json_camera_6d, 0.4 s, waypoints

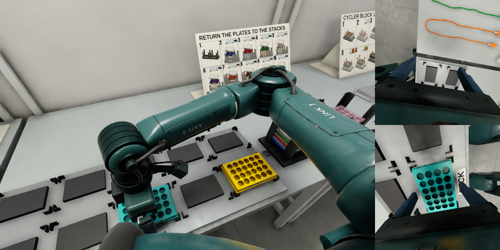R -96 186 404, 0 74 68, 36 63 -69, 104. L -495 183 212, -1 74 67, -31 -63 71, 104. Base. Head -18 43. Camera 442, 0 -73 -68
{"right": {"position": [-0.096, 0.186, 0.404], "rotation": [0.933, -0.246, 0.263, 0.360, 0.630, -0.688], "gripper": 0.104}, "left": {"position": [-0.495, 0.183, 0.212], "rotation": [-0.950, 0.205, -0.237, -0.313, -0.635, 0.706], "gripper": 0.104}, "base": [0.000, 0.000, 0.000], "head": [-0.314, 0.749]}

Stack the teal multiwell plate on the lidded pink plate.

{"right": {"position": [-0.096, 0.187, 0.405], "rotation": [0.936, -0.243, 0.255, 0.352, 0.638, -0.684], "gripper": 0.104}, "left": {"position": [-0.495, 0.183, 0.212], "rotation": [-0.950, 0.205, -0.237, -0.313, -0.635, 0.706], "gripper": 0.104}, "base": [0.000, 0.000, 0.000], "head": [-0.314, 0.749]}
